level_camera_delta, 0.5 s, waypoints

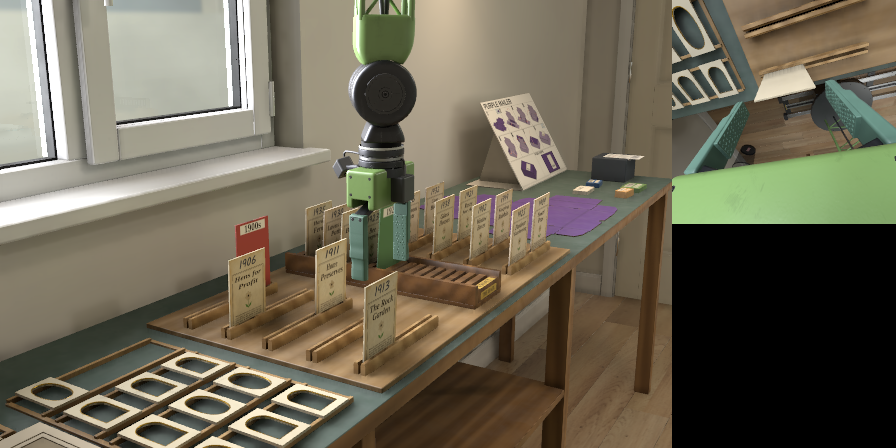R 60 323 1075, 0 100 0, 56 0 83, 104. Camera 489, 0 24 97, 100 2 0

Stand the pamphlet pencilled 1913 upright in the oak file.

R499547500500500500500
